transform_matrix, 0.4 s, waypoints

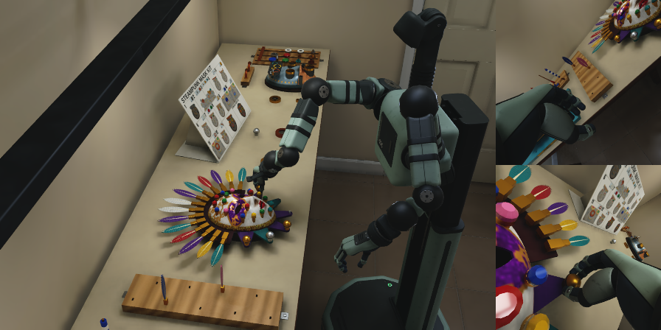R 519 -116 63, 1 1 -100, 21 -98 -1, 18, tips 14 24 104, 20 54 105, 5 54 105, -8 36 46. L 353 439 240, 0 1 -100, -98 18 0, 27, tips 13 -20 104, 18 -58 105, 3 -59 105, -10 -59 102. Base. Camera 708 1356 1249, -8 -80 -59, -99 11 -1
right matrix: 0.978 0.208 0.014 0.519 0.208 -0.978 0.009 -0.116 0.015 -0.006 -1.000 0.063; gripper: 0.018; thumb: 0.014 0.024 0.104; index: 0.020 0.054 0.105; middle: 0.005 0.054 0.105; ring: -0.008 0.036 0.046
left matrix: -0.180 -0.984 -0.001 0.353 -0.984 0.180 0.005 0.439 -0.005 0.002 -1.000 0.240; gripper: 0.027; thumb: 0.013 -0.020 0.104; index: 0.018 -0.058 0.105; middle: 0.003 -0.059 0.105; ring: -0.010 -0.059 0.102
base: 0.000 0.000 0.000

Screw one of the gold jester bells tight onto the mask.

right matrix: 0.998 0.061 0.011 0.518 0.061 -0.998 0.004 -0.117 0.012 -0.004 -1.000 0.064; gripper: 0.003; thumb: 0.016 0.047 0.096; index: 0.018 0.042 0.101; middle: 0.005 0.043 0.100; ring: -0.008 0.036 0.047
left matrix: -0.180 -0.984 -0.001 0.353 -0.984 0.180 0.004 0.439 -0.003 0.001 -1.000 0.240; gripper: 0.026; thumb: 0.013 -0.019 0.104; index: 0.018 -0.059 0.105; ring: -0.010 -0.059 0.103
